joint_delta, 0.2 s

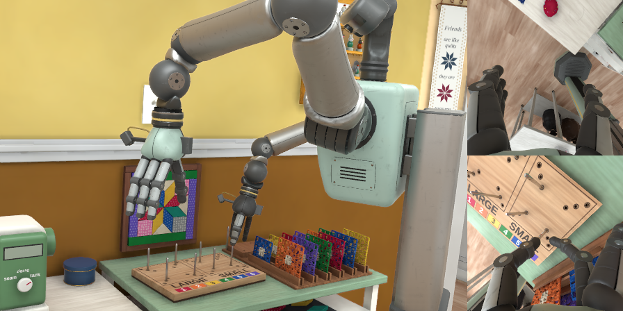R joints 80 62 -106 105 -50 -1 -156, 489 -270 107, 11 31 -94, 28 -92 -27, 14, tips 0 -17 145, 23 103 129, 0 15 146, -23 102 129. L joints 11 124 -7 129 -71 29 -141, 340 444 382, 0 0 -100, 0 -100 0, 126, tips 0 76 145, 23 -74 147, 0 -74 147, -23 -74 147. Torso joints 830. Base. Camera -208 1371 635, 40 -91 -14, -91 -41 8

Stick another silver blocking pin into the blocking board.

R505499502507490495507504t500496501i500499501m500502500r500500500 L504501498501499501500500 B500500500
